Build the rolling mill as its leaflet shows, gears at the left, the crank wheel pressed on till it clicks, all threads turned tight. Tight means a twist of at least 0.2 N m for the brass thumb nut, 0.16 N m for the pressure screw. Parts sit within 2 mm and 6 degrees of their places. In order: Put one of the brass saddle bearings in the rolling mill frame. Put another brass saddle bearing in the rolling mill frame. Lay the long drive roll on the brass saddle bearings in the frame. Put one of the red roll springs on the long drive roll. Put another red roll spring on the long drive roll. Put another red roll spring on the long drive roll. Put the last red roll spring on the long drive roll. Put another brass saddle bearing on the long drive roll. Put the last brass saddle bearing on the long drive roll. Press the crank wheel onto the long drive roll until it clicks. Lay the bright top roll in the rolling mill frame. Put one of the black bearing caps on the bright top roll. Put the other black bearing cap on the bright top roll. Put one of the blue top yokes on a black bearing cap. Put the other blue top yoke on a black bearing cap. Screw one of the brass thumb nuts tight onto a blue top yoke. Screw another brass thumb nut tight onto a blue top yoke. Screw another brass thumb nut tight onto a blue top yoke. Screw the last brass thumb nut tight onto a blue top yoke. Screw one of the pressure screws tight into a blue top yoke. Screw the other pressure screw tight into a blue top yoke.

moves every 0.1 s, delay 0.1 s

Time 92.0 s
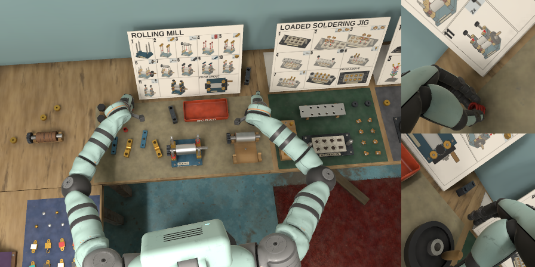C571 R555821384521598500502500600081t513490603i518588605m503589605e595777304 L429834389500600500507500400009t513472605i520452605m506449606e402782297

Lt501490497
hold
L501489497m499507497
L504476496500501500500
L512470490500503500500i499505498
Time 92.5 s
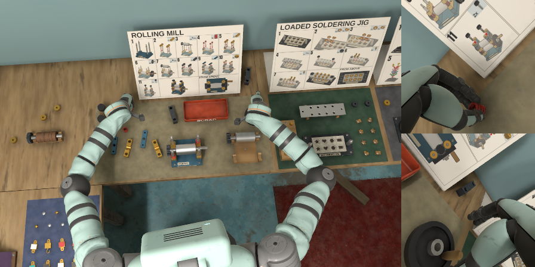C571 R555822384521598500502500600081t513490603i518588605m503589605e595777304 L430831389500600500506500400009t513472605i520452606m506449606e401781297

L521469482500504500500t501489497e492489499
L527467478500505500500t501488496e493488500
L530466476499505500500e496489502
L534469473499506499500e499491503
L536471472499507500500m500507497
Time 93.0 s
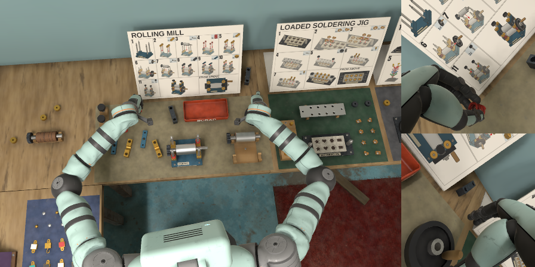C571 R555822384521598500502500600081t513490603i518588605m503589605e595777304 L443814379500600501498501400008t513471605i521452605m505449606e396776297

L537473471499507500500
L537474471499507500500
L538474471499507499500
L538474471499507499500
L538478470499507500500
